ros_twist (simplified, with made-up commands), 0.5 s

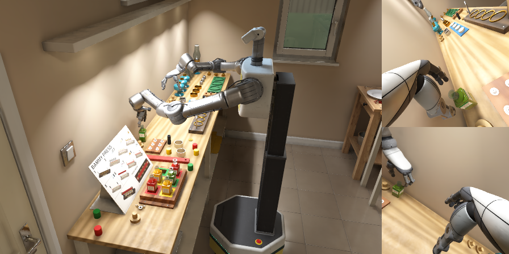R 625 -253 1149, 0 0 -100, 100 0 0, 104, tips 9 -10 133, 25 112 135, 7 113 135, -11 113 131. L 774 -8 985, 14 1 -99, -9 100 0, 66, tips 12 -10 134, 26 -91 136, 7 -92 135, -11 -43 71. Base. Camera 76 1668 1915, 18 -86 -48, -98 -21 0

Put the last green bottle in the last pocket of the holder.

right_twist: {linear: {x: 0.000, y: 0.000, z: 0.000}, angular: {x: 0.00, y: 0.00, z: 0.00}}
right_gripper: {position: 0.104}
right_thumb: {thumb_x: 0.000, thumb_y: 0.000, thumb_z: 0.000}
right_index: {index_x: 0.000, index_y: 0.000, index_z: 0.000}
right_middle: {middle_x: 0.000, middle_y: 0.000, middle_z: 0.000}
right_ring: {ring_x: 0.000, ring_y: 0.000, ring_z: 0.000}
left_twist: {linear: {x: -0.002, y: -0.001, z: -0.081}, angular: {x: 0.00, y: 0.00, z: 0.00}}
left_gripper: {position: 0.056}
left_thumb: {thumb_x: 0.003, thumb_y: -0.010, thumb_z: 0.000}
left_index: {index_x: -0.002, index_y: 0.011, index_z: 0.000}
left_middle: {middle_x: 0.000, middle_y: 0.014, middle_z: 0.000}
left_ring: {ring_x: 0.000, ring_y: 0.000, ring_z: 0.000}
cmd_vel: {linear: {x: 0.000, y: 0.000}, angular: {z: 0.000}}
